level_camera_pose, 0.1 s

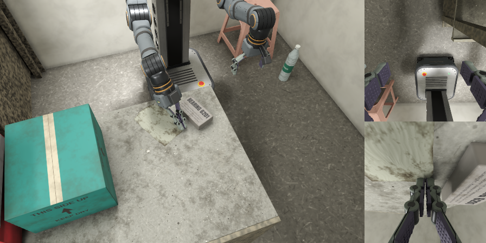R 2 789 503, 38 83 -40, 73 0 69, 1. L 261 761 739, 0 100 0, -95 0 -32, 106. Camera 1590, 1 84 55, 100 -1 0
R500697376538583460573500569001 L565690435500600500405500468106

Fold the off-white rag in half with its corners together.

R500698376538584460573500569000
